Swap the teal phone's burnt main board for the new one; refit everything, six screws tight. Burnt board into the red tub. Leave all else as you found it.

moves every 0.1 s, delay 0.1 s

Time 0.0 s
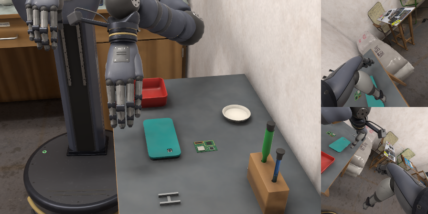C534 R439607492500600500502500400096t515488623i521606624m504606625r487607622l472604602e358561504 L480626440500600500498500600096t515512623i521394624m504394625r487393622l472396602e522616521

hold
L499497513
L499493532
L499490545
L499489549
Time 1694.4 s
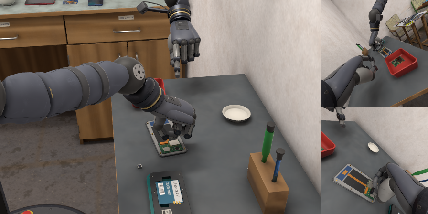C534 R512648438503600501596497528000t517540606i519550607m507545563r490543556l478542551e437577372 L516638500504594466490534593000t532422594i529390621m505459564r490462559l478463555e467555581

Rt502514492i502489492m500501499r500501498l500500499
Rt501508495i501493495m500501497l500501498
R499500499t501505497i501496497m500500498
R492498492t500501498i500500499m500499501r500499501l501499501
R484497485t500494500i498508501m500500507r500497505l501498505e488492483
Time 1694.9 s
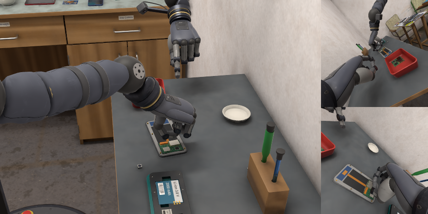C534 R511647438503600501596497528000t517540606i521550607m507546561r490543554l478543549e436576370 L516638500504594466490534593000t532422594i529390621m505459564r490462559l478463555e468555581

R480498479t500489500i498515501m500499508r500497510l501497506e484491479
R478500478500501499500t500489501m500497509r500498509l501498508e481491480
R478500478t500493501m500499508
R478500479i499502500
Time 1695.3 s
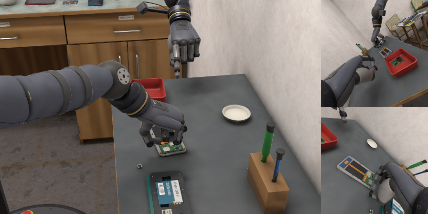C534 R504647430503600501596497527007t517531606i519562608m507544569r490540563l479540556e430573364 L516638500503594466490534593000t532422594i529390621m505459564r490462559l478463555e468555581

R478500478r500500501
R479502479501501499500t500501500l500500501
R485507485
R491511492500500500500
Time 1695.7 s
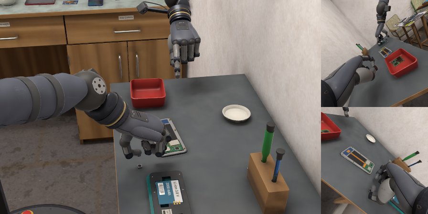C534 R494647421504600501596496526010t517529606i518565608m507544574r490540566l479539559e421569356 L516638500504594466490534593000t532422594i529390621m505459564r490462559l478463555e468555581

R496508496t500501500i500499500
hold
R501501500
hold
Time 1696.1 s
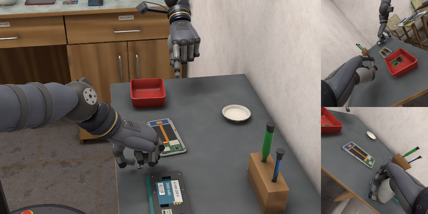C534 R492650419504600501596496526009t517530606i518564608m507544574r490540566l479539560e419568356 L516638500504594466490534593000t532422594i529390621m505459564r490462559l478463555e468555581

hold
R499503500500500501500
R499506501
R500507501500500501500
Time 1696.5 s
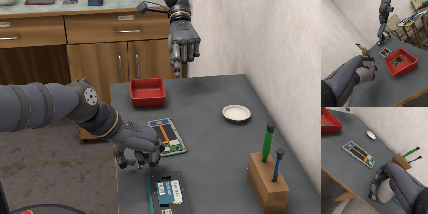C534 R492651419503600501596496526009t517530606i518564608m507544574r490540566l479539560e419569356 L516638500504594466490534593000t532422594i529390621m505459564r490462559l478463555e468555581

R500506501
R500505500
R499504500
hold
